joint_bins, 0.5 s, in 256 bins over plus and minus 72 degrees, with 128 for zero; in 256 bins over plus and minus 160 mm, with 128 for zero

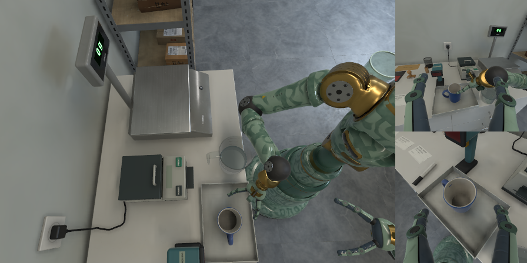R joints 27 42 -34 129 -160 88 -42, 410 -158 1001, 68 0 -73, 0 -100 0, 83, tips 0 -50 96, 0 49 97. L joints 36 17 -16 144 -126 78 -83, 336 -4 1207, 53 -83 -18, -85 -53 -2, 83, tips 0 50 96, 0 -49 97. Torso joints 452. Camera 508 -217 1693, -25 -28 -93, -68 73 -4

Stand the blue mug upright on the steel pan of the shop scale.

128 122 122 107 121 111 125 255 128 128 128 128 128 128 128 128 128 128 128 128 128 255 128 128 128 128 128 128 128
